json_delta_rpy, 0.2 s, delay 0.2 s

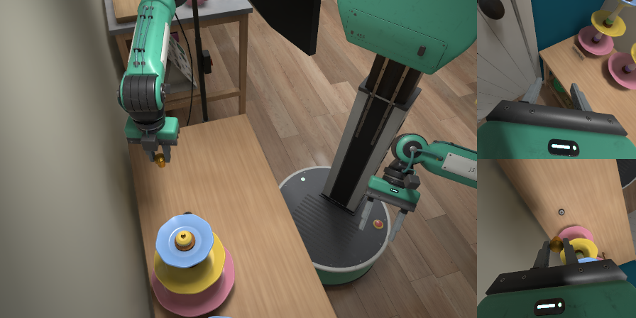R 643 -315 353, -1 -1 -100, -57 82 -1, 27. L 437 194 260, 70 17 -70, 23 -97 -1, 59. Base. Camera 956 170 1051, -48 -37 -79, -62 79 1

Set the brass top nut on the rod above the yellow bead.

{"right": {"position": {"x": 22.8, "y": 41.3, "z": -1.1}, "rotation": {"roll": -0.3, "pitch": -0.1, "yaw": 9.8}, "grip": 0.00}}
